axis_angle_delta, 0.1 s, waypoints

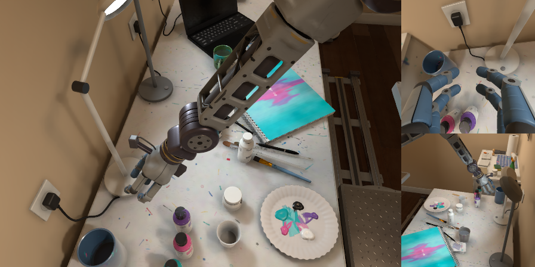R 947 243 193, 59 19 -78, 3 -98 -21, 29, tips 18 -23 146, 18 23 147, -18 23 147, -18 -23 147. Base. Camera 724 528 833, 12 -58 -81, -99 -16 -3

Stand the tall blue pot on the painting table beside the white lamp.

position: 4.6 8.9 -1.0; rotation: 0.97 -0.21 -0.12 0.7; gripper: 3.0; thumb: 0.0 0.0 0.0; index: 0.0 0.0 0.0; middle: 0.0 0.0 0.0; ring: 0.0 0.0 0.0
base: 0.0 -0.1 0.0
